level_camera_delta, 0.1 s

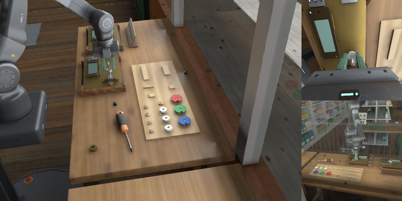R -221 759 1231, 0 100 0, 99 0 15, 27. Base. Camera 815, -3 61 79, 100 4 0

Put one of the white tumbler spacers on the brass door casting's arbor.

R501506501500500500496
